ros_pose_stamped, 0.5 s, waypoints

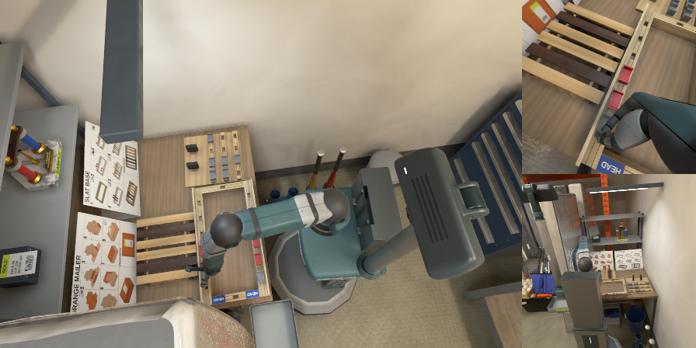R 549 148 101, 29 63 -72, -2 -75 -67, 0, tips 15 37 125, 17 53 125, 6 44 67. Base. Camera 265 345 1640, 1 -41 -91, -100 5 -3
pose: {position: {x: 0.5486, y: 0.1479, z: 0.1009}, orientation: {x: -0.924, y: 0.061, z: -0.136, w: 0.351}}
gripper: {position: 0.0000}
thumb: {thumb_x: 0.0153, thumb_y: 0.0372, thumb_z: 0.1248}
index: {index_x: 0.0165, index_y: 0.0533, index_z: 0.1254}
middle: {middle_x: 0.0063, middle_y: 0.0442, middle_z: 0.0675}
base: {forward: 0.0000, left: 0.0000, turn_left: 0.000}

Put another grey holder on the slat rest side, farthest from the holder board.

pose: {position: {x: 0.5478, y: 0.1494, z: 0.0970}, orientation: {x: -0.924, y: 0.060, z: -0.136, w: 0.353}}
thumb: {thumb_x: 0.0162, thumb_y: 0.0415, thumb_z: 0.1236}
index: {index_x: 0.0168, index_y: 0.0492, index_z: 0.1245}
middle: {middle_x: 0.0063, middle_y: 0.0442, middle_z: 0.0671}
